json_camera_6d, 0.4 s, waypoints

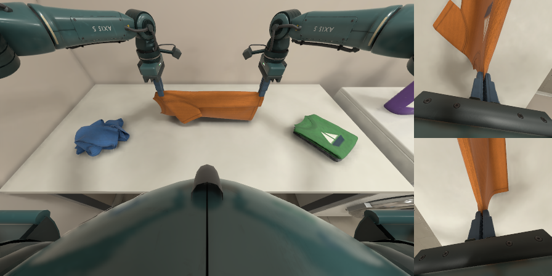R 214 -178 540, 1 62 78, 0 -78 62, 3. L -179 -179 540, 1 61 79, 1 79 -61, 4. Base. Head 0 52. Camera 1305, 0 -62 -79
{"right": {"position": [0.214, -0.178, 0.540], "rotation": [-1.000, -0.001, 0.007, 0.005, -0.784, 0.621], "gripper": 0.003}, "left": {"position": [-0.179, -0.179, 0.540], "rotation": [1.000, -0.009, 0.000, 0.007, 0.792, -0.611], "gripper": 0.004}, "base": [0.000, 0.000, 0.000], "head": [0.001, 0.907]}

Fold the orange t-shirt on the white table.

{"right": {"position": [0.214, -0.175, 0.541], "rotation": [-1.000, -0.001, 0.007, 0.005, -0.786, 0.618], "gripper": 0.001}, "left": {"position": [-0.179, -0.176, 0.541], "rotation": [1.000, -0.009, 0.001, 0.008, 0.790, -0.612], "gripper": 0.000}, "base": [0.000, 0.000, 0.000], "head": [0.000, 0.906]}
